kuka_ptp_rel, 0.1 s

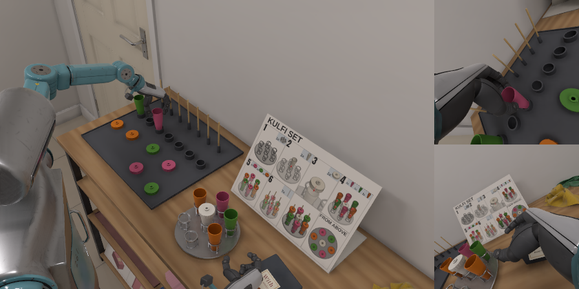R joints 60 55 -80 109 -3 -11 147, 517 -87 143, 10 93 -34, 99 -11 0, 29, tips 15 16 124, 15 77 125, 6 43 74. L joints 73 89 -82 74 106 -39 -19, 446 636 105, 0 0 -100, -100 -7 0, 34, tips 15 -21 124, 21 -71 125, 3 -71 126. Torso joints 338. Base. Camera 275 -646 1083, 23 71 -67, 95 -30 1

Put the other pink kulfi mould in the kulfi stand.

R: GRIP(29.1)
L: PTP_REL {A1 0.93, A2 0.67, A3 1.26, A4 1.10, A5 -1.06, A6 -2.09, A7 0.68}
L: GRIP(19.9)
